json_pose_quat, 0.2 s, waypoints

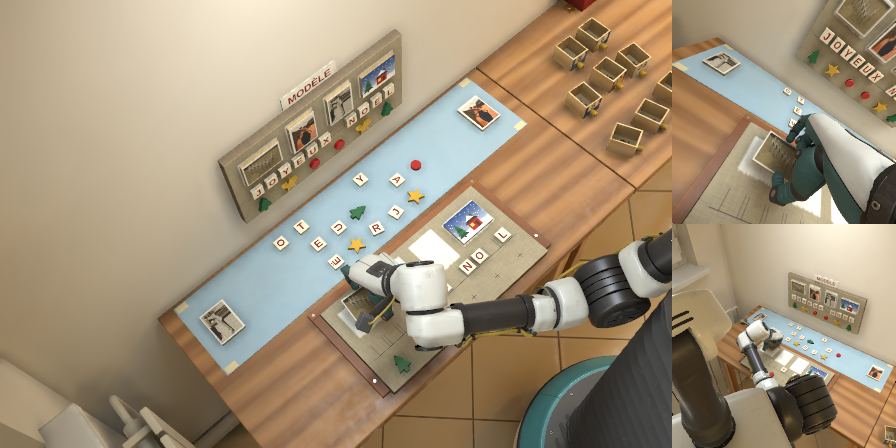R 574 -298 53, 9 5 -99, 49 -87 0, 32, tips 15 15 111, 16 78 110, 6 45 64, -10 43 57, -22 42 52. Base. Camera 623 213 1298, -2 -48 -88, -98 19 -8
{"arm": {"position": [0.574, -0.298, 0.053], "rotation": [0.013, -0.967, -0.251, -0.049], "gripper": 0.032, "thumb": [0.015, 0.015, 0.111], "index": [0.016, 0.078, 0.110], "middle": [0.006, 0.045, 0.064], "ring": [-0.010, 0.043, 0.057], "little": [-0.022, 0.042, 0.052]}, "base": [0.000, 0.000, 0.000]}

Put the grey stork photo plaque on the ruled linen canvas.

{"arm": {"position": [0.579, -0.292, 0.044], "rotation": [0.013, -0.964, -0.261, -0.050], "gripper": 0.016, "thumb": [0.016, 0.028, 0.108], "index": [0.018, 0.066, 0.106], "middle": [0.006, 0.045, 0.063]}}
